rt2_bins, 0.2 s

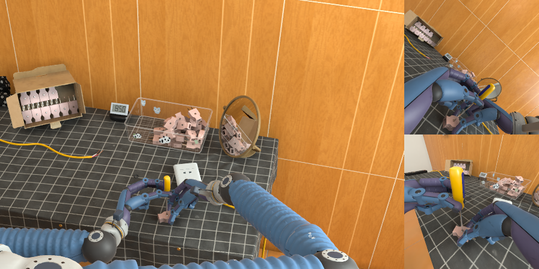R 676 -294 627, -31 56 -77, 88 47 -1, 15, tips 16 19 145, 15 61 142, 7 37 68, -9 36 58. L 664 -277 721, 61 -80 1, -79 -61 -6, 10, tips 15 -28 144, 25 -54 143, 7 -52 142, -9 -36 58. Camera -521 -616 1936, 76 15 -64, 22 -97 3

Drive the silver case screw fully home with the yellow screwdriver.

0 128 128 128 128 128 128 255 128 128 128 128 128 128 128 128 128 128 128 128 129 129 128 128 128 99 254 128 128 128 128 128 128 128 128 128 128 128 128
